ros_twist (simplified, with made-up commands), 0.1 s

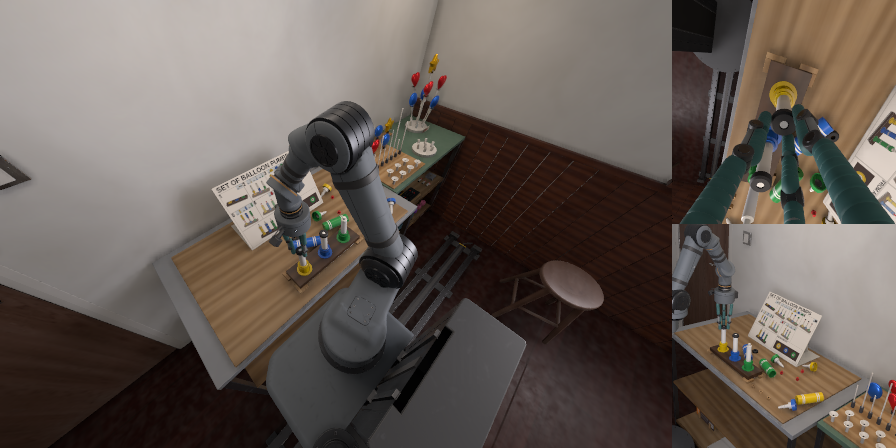R 386 -93 181, 0 1 -100, 50 87 1, 32. Base. Camera -7 116 847, 45 -44 -78, -70 -71 0

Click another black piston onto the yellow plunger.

twist: {linear: {x: -0.004, y: -0.004, z: 0.030}, angular: {x: 0.01, y: 0.04, z: 0.00}}
gripper: {position: 0.000}
cmd_vel: {linear: {x: 0.000, y: 0.000}, angular: {z: 0.00}}
